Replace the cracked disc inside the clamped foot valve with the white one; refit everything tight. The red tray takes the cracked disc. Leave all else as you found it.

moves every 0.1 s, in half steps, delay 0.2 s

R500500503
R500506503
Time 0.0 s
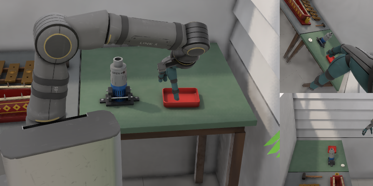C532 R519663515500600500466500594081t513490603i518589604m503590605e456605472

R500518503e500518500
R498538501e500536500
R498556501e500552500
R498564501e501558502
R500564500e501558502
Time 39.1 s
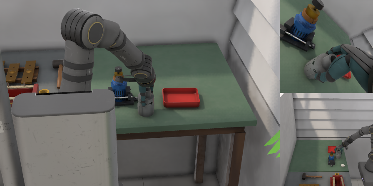C532 R505720589500600500528500596051t513507604i521571605m505570606e464621517

R500480500498526501500t500499500i499502500m500502500
R500472500498532501500t500494500i500505500m500506500
R498468501500536500500t500493500i500507500m500508500
R498468501500540500500t500495500i500504500m500505500
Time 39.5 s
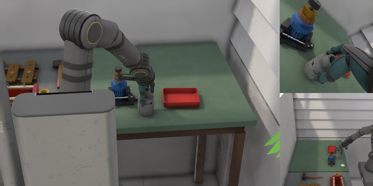C532 R505717589499600499539501592056t513505604i520574605m505573606e462620515

R500470503500542500500
R503472503502544499500t499500500
R504470502502544499500
R504470502500546497500
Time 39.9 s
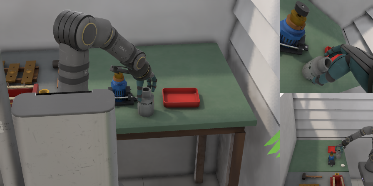C532 R504713589499600499555501584066t513500604i520578605m505578606e460619512

R504470502500546497500
R504472502500546497500
R496460508500558500500
R481428518500590500500
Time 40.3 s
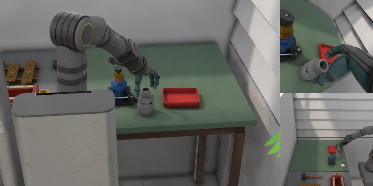C532 R504708589500600500576500565066t512500604i520578605m505578606e458619510

R458398537500622500500
R426386558502646499500
R400400577502656499500
R384436586500658500500
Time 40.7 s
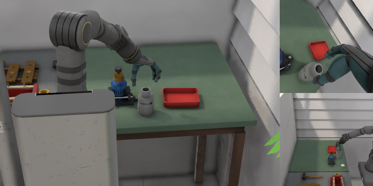C532 R501697592499600500597501525066t512500604i520578605m505578606e458620516

R389476579498652501500
R416518559497630500500
R447538536497600500500e508580610
R474536516497560500500
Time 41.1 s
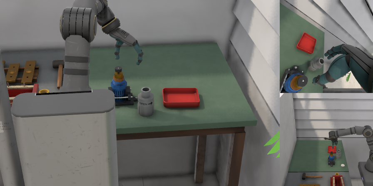C532 R484688606500600501578501437066t512500604i520578605m505578606e460630542

R489520506498530501500
hold
hold
hold
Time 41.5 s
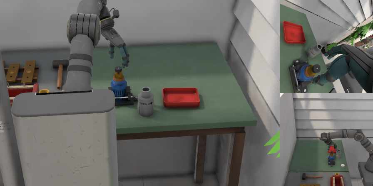C532 R480692608500600500559500419066t512500604i520578605m505578606e461637550

hold
hold
hold
R502500499
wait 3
R503516500500512500500t500502500i500499500m500499500
R500534500500524500500t500508500i500493500m500493500
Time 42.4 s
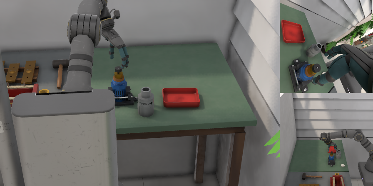C532 R480692608500600500558500419066t512500604i520578605m505578606e461637550

R501544502500534500500t500512500i500488500m500488500
R500542500500534500500t500512500i500489500m500488500
R501528502500526500500t500511500i500489500m500488500
Rt500509500i500495500m500494500
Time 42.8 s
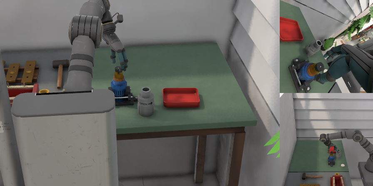C532 R480698608500600500546500411045t513510605i520568605m505568606e462640553

Rt500503500i500495500m500495500
Rt500503500i500497500
Rm500497499
Rt501509498i500494499m500494498
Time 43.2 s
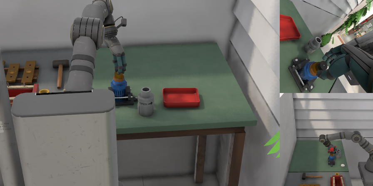C532 R480700608500600500540500408031t513517605i520561606m505561606e462641554

Rt500504500i500494500m500494500
Rt500504500
Rt500497501i500496501m500496501
Rt500499500i500499500m500499500
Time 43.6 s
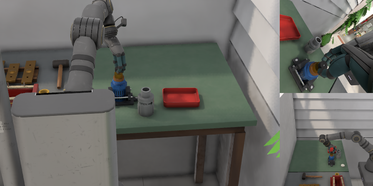C532 R480700608500600500540500408021t513522604i520555606m505555606e462641554

R500500500t501511497i499494498m500495497
R500500500t502522493i498489496m500490495
Rt503528489i498486495m499487494
Rt502520493i499490496m499491496
R500498500500494500500t502520493i499489496m499490496
R500498500500484500500t502522492i498489496m500489495
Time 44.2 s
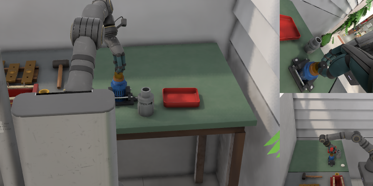C532 R480700608500600500540500408016t513524604i520553605m505553605e462641554

R500498500500464500500t502520493i498490497m500490496
R502498499500442500500
R502498499500414500500
R503498500500386500500t500523491i498488495m500489495
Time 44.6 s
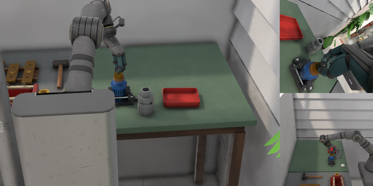C532 R480700608500600500554500416016t514524604i520553605m505553605e461639552

R501498502500362500500t499526489i498487495m500488495
R501498502500350500500t498529487i498486494m500487494
R500498500500344500500i498486495
R500498500500344500500t497522492i498490497m500490496
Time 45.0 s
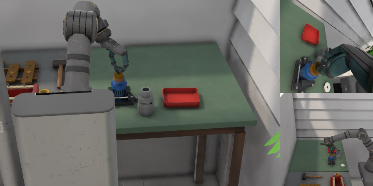C532 R481700608500600500597500478015t516525604i521551604m505552605e459629539

R500498500500344500500t497523491
R500500500500346500500t498526489i497489496m500488494
R499500498500358500500t499529487i497487495m500486493
R500500497501380502500
